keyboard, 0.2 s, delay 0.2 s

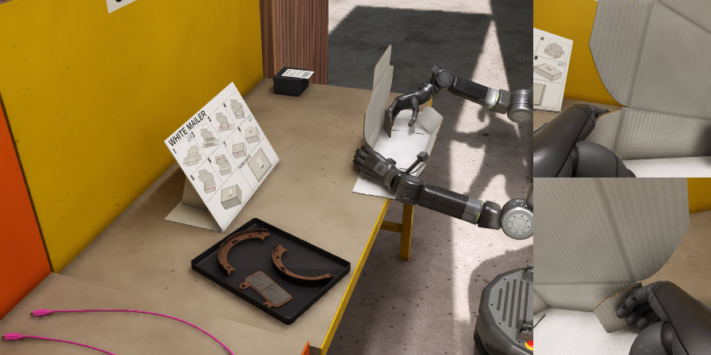R 419 961 1907, -30 58 -76, -94 -3 35, 51, tips 15 13 124, 21 79 126, 4 79 125, -12 81 122, -27 82 109. L 302 984 1697, 6 41 91, 81 51 -29, 88, tips 33 2 124, 21 -100 125, 4 -101 125, -12 -101 122, -28 -101 104. Base. Camera 1810, -3 52 85, 100 5 0

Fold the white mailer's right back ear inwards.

R> s2 L> z8
